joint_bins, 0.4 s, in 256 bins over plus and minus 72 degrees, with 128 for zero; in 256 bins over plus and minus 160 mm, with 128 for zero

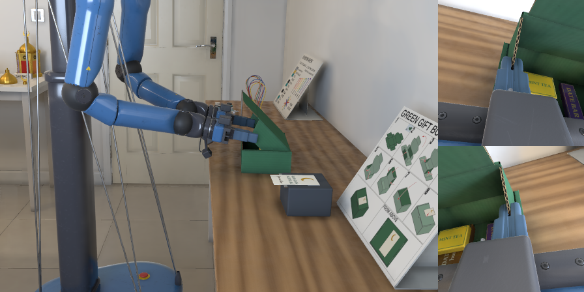R joints -30 -20 97 -93 -29 101, 482 -112 912, 99 0 -17, -1 -100 -3, 2. L joints -37 -19 96 -90 -40 101, 474 96 909, 98 6 -17, 7 -100 4, 2. Torso joints 745. Base. Camera 456 -1642 1304, -5 96 -27, 100 6 2

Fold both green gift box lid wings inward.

129 128 128 127 129 130 0 128 128 128 128 128 128 59 128 128 128 128
